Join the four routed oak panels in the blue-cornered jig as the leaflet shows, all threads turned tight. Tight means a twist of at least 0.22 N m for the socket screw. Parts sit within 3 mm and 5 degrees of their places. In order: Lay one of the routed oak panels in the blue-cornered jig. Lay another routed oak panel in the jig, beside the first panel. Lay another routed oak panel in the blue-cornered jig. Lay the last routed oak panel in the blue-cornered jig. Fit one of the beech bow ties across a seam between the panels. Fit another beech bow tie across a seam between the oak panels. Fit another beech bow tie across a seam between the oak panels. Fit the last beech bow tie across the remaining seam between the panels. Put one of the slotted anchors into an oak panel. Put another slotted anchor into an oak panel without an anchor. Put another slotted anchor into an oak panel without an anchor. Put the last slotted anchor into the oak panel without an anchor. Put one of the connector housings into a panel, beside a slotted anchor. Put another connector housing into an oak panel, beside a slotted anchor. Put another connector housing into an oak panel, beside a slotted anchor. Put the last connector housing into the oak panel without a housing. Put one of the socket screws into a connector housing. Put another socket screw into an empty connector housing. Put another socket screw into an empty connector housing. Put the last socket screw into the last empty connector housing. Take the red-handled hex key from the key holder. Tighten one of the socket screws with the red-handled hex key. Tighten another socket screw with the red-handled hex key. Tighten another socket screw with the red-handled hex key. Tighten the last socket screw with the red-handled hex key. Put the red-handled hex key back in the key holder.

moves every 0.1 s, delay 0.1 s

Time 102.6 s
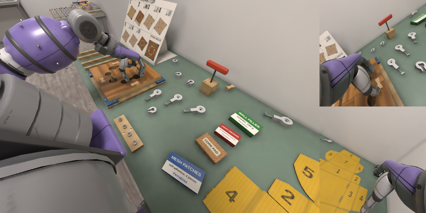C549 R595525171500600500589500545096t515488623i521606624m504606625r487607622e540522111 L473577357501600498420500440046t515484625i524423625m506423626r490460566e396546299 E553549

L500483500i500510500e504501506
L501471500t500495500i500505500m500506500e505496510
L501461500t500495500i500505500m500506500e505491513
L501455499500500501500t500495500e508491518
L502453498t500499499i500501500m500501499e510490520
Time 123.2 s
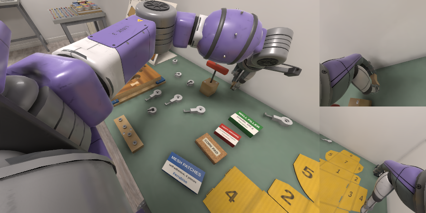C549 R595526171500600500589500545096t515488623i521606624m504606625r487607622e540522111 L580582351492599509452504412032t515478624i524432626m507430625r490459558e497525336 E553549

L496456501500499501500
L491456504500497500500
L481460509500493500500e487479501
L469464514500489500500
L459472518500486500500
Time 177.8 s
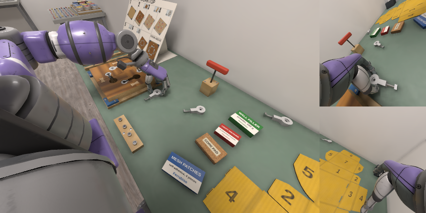C549 R595526171500600500589500545096t515488623i521606624m504606625r487607622e540522111 L497591349500600500400500510029t515478624i524434626m506433625r490460563e409534320 E553549

Lt500502500i500499500m500499500
Lt500502500i500498500m500498500
Lt500502500i500497499m500497500
Lt500505500i500493499m500493500
Lt501509500i499487499m500489500r500500501
Lt501511500i499486500m500487500
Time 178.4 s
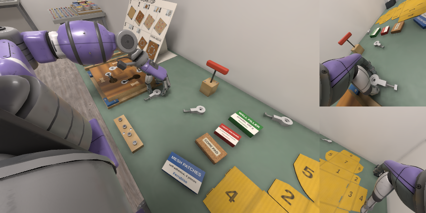C549 R595526171500600500589500545096t515488623i521606624m504606625r487607622e540522111 L497591349500600500400500510037t514482625i524430626m507429626r490460565e409534320 E553549

Lt501506500i500491500
Lt500501500
hold
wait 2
L500499500
L500494500
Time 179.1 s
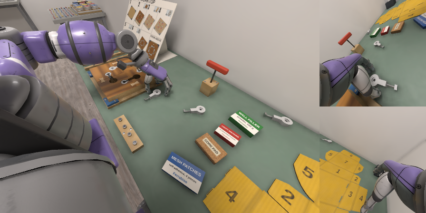C549 R595526171500600500589500545096t515488623i521606624m504606625r487607622e540522111 L497591349500600500400500510058t515490625i524417626m507416626r490460566e409534320 E553549

L500489500
L500487500
L500487500
L500492500
L500497500
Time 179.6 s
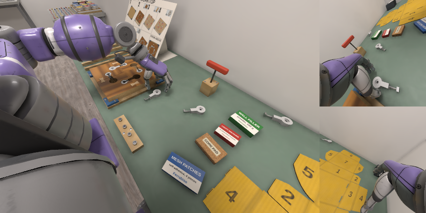C549 R595526171500600500589500545096t515488623i521606624m504606625r487607622e540522111 L497586349500600500400500510058t515490625i524417626m507416626r490460566e409534320 E553549

hold
hold
hold
L499506501500502500500t500495500i500504500m500506500
L499511501500504500500
L499514500i500504499m500506499
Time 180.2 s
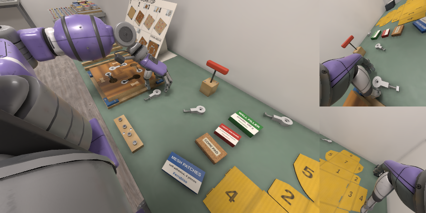C549 R595526171500600500589500545096t515488623i521606624m504606625r487607622e540522111 L497587350500600500401500512053t515487625i524419626m507419626r490460566e409534320 E553549

L500513500t500496499i500506499m500506499
L500509500t500496500i500505500m500506500
Lt500496500i500504500
Lt500496500i500504500m500505500
Lt500495500i500505500m500505500
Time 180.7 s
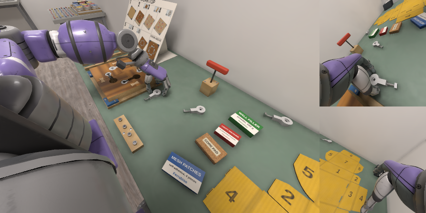C549 R595526171500600500589500545096t515488623i521606624m504606625r487607622e540522111 L497592350500600500401500513039t515481625i524426625m507428626r490460566e410533320 E553549

Lt500495500m500505500
Lt500495500i500505500m500505500
Lt499500500i500505500m500501500
Li500505500
Lt500495499i499500500m500503499
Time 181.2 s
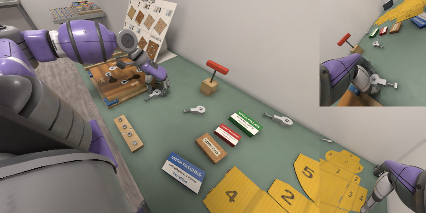C549 R595526171500600500589500545096t515488623i521606624m504606625r487607622e540522111 L497591350500600500401500513031t515478625i524432626m507432626r490460566e410533320 E553549

Lt501489498i499501499m500505498r500500499
Lt502488498r500500497
Lt501490498i500503499
L500499500i500504499m499505498r500500497
L500493500r500500497
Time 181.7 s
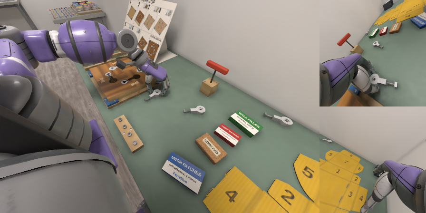C549 R595526171500600500589500545096t515488623i521606624m504606625r487607622e540522111 L497591350500600500401500513029t516476624i524432625m507433625r490460563e410533320 E553549

L500485500m500506498e499503498
L500475500t500490498r500500497e498504498
L500470500r500499497
L500473500i499505499
L500481500r500499498
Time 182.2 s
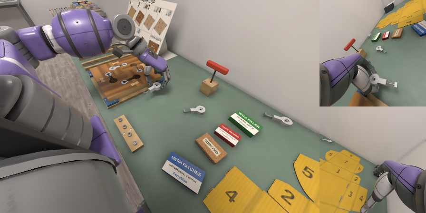C549 R595526171500600500589500545096t515488623i521606624m504606625r487607622e540522111 L497580350500600500401500513029t515476624i524432625m507433625r490459558e409534320 E553549

L500490500r500499498
L500497500t501489497
Lr500499499
Lr500499499
L500500500t501488498m499507498
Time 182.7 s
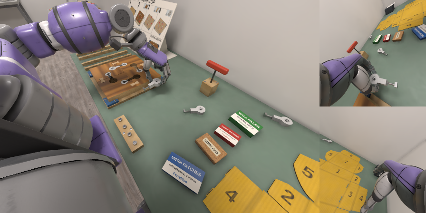C549 R595526171500600500589500545096t515488623i521606624m504606625r487607622e540522111 L497576350500600500401500513029t515476624i524432625m507433625r490458556e409534320 E553549

R500496500e492489499 L500496500e500490501
R499489500e485476498 L500488500e499477500
R499481499e485470498 L500481500e499470500
R500476499501500499500e489469499 L500476500e499469500
R500477500e492471499 L500477500e500471500
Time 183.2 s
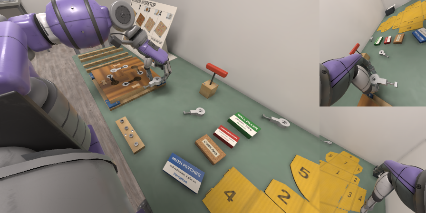C549 R596524172500600500589500545096t515488623i521606624m504606625r487607622e536518111 L498575350500600500401500513028t516476624i524432625m506433625r490457555e410530321 E553549

R499480500e493473498 L501479500500500499500e499473500
R500479500e494473498 L500479500e499473500
R500477500e495471498 L500476501e500472500
R500478500e495472498 L500478500e500473500
R500478500e496473498 L500478500e500473500
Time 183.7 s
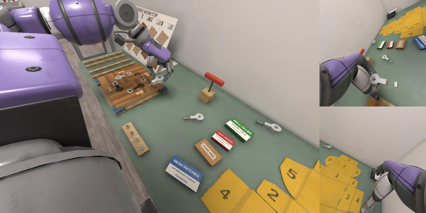C549 R598524174501600501589499545096t515488623i521606624m504606625r487607622e535515113 L500574352501600500401501513028t516476624i524432625m506433625r490457555e412527322 E553549

R500480499e496475498 L500481500e500475500
R500482500e496476497 L500482500501500500500t500488497e500477500
R500485501e497476497 L500485500e500477501
R501488501e496474496 L500488500500500501500e501476502
R502495501499500501500e496481498 L500497499499500501500e501483503
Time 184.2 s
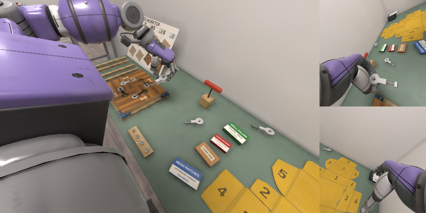C549 R602526177501600501589499545096t515488623i521606624m504606625r487607622e537513114 L504576355501600501401501513028t515476624i524432625m506433625r490457555e416526325 E553549

R501501501e498492500 L500502500e501493501
hold
hold
hold
L500491500
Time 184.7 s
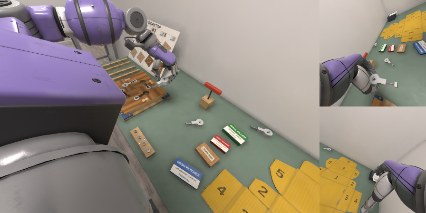C549 R603528178500600500589500545096t515488623i521606624m504606625r487607622e537510115 L505579356500600500401500513028t515476624i524432625m506433625r490457555e418524327 E553549

L498487501
L490497508
L482514516500501500500
L475529521
L470540525500501500500
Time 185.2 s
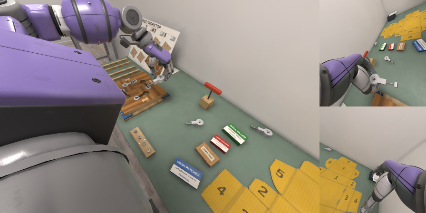C549 R603528178500600500589500545096t515488623i521606624m504606625r487607622e537510115 L500581360500600500401500514028t515476624i524432625m506433625r490457555e416523326 E553549

L468543526500501500500
L468543526500501500500
L473541522
L479537518501501500500t499488498i499506499
L488528510
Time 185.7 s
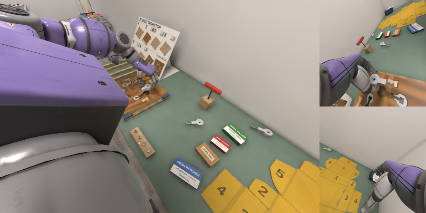C549 R603528178500600500589500545096t515488623i521606624m504606625r487607622e537510115 L484604373501600499401501516028t515476624i524432625m506433625r490457555e418527327 E553549

L495519504
L498510500
hold
hold
hold
hold
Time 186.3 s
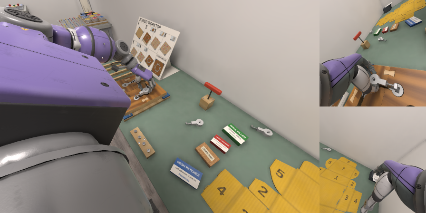C549 R603528177500600500589500545096t515488623i521606624m504606625r487607622e537510115 L481611375501600500401501516028t514476625i524433625m506433625r490457555e420529329 E553549

L500502501499500501500
L499505502498500501500t502488497
L500506502499500501500
L500505501
L500505500
L500504500
